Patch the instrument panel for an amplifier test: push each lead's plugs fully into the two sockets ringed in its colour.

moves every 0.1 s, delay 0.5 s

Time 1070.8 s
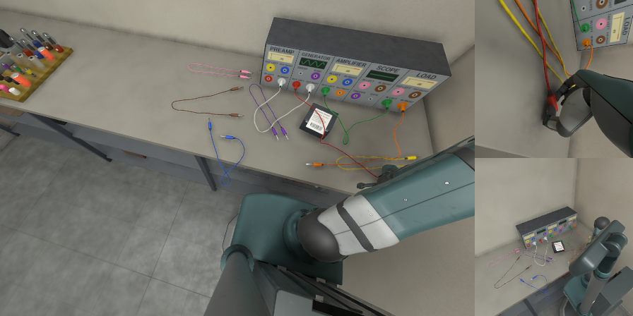C566 R655678298550583475544501590005t518533606i518560608m506543570e600547274

R500501500t501508497m500500497
Ri501493497m500500497
Rt501509496i501492497m500500497
R500500500t502512494i502490495m500500497
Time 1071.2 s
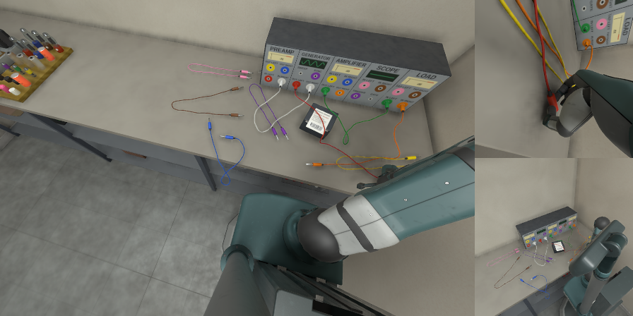C566 R655679298550583475544501590004t518533606i518560607m506544571e600547274

R501495500t502514493i503488494
R502489501t502515492i503487493m500501498
R501482502
R499478504500499500500t502515492i498486492m500501499
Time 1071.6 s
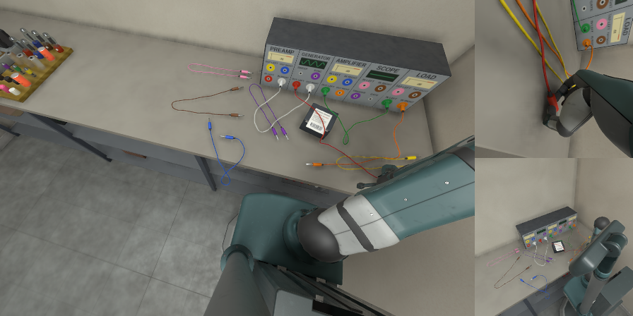C566 R655679298550583475544501590003t518533606i518559607m507544566e600547274

R496475511498496500500
R491473520497492500500t505514493i496486491
R485472530495488501500t505515492
R480472538494485501500
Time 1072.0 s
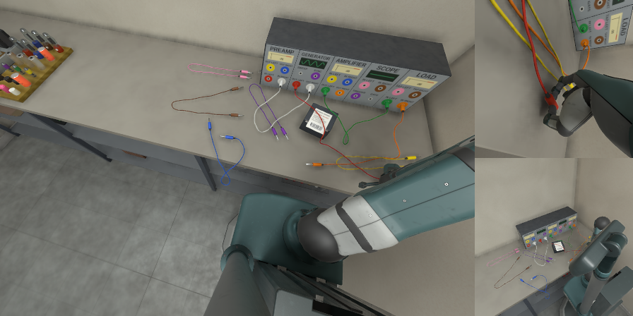C566 R656676298550583475544501590001t517535605i526558607m507544564e598546273

R478473543494484501500t502516490
R477473545494483501500
R475473546494483501500
R474474546494483501500
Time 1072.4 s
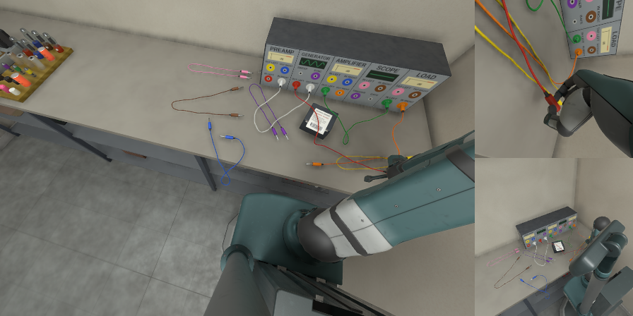C566 R653665304552582477536503593002t518535606i518559608m507545563e588539270

R473476546494483500500
R472478547494483500500
R469481546494483500500
R467484546494483500500
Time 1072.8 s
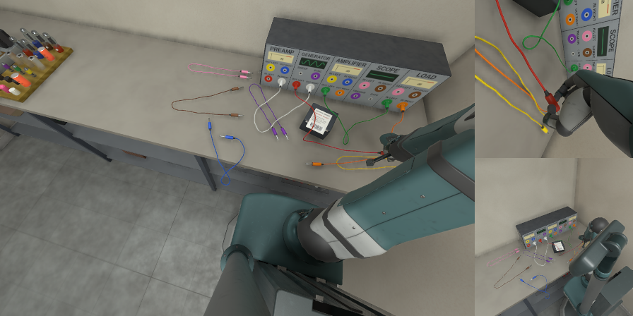C566 R645653322556581482513513598002t519535606i518559608m507545563e576534269

R464488545495483499500
R463491545495482499500
R461492545495482499500
R461493544495483499500
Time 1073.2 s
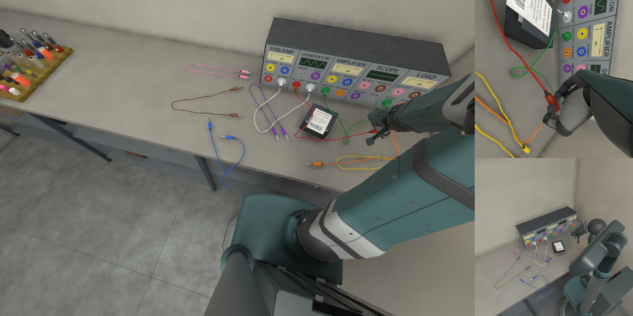C566 R634643341559580489489522597002t519535606i518559608m507545563e569532269

R459495542495483499500
R457497541495483499500
R455500537495483498500
R452504533495483498500
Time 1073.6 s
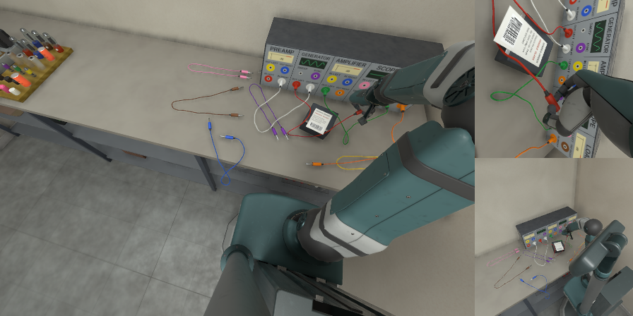C566 R620638359562578498465530589002t519535606i518559608m507545563e566533274

R450508528495483498500
R448511524495484498500
R447514521496484498500
R447516519496484498500
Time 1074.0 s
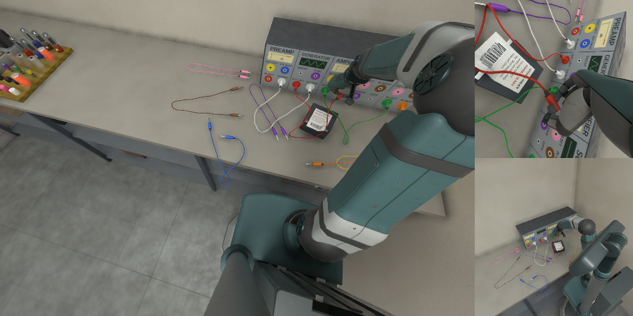C566 R601636378563577509443539573002t519535606i518559608m507545563e563536284

R447516519496484498500
R448517519496484497500
R449518521496484497500
R451520524496485497500
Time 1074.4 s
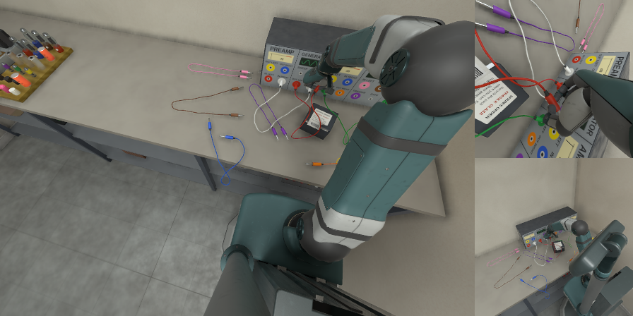C566 R583640388563576517430545556002t519535606i518559608m507545563e560539290

R455523528496486498500
R459525530496488498500
R466527531498491498500
R473529531500494499500
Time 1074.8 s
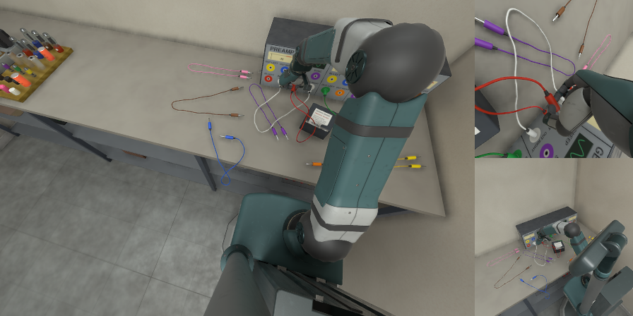C566 R559648398560575528420551533002t519535606i518559608m507545563e552546302

R484528526
R495524518
R500515510
hold
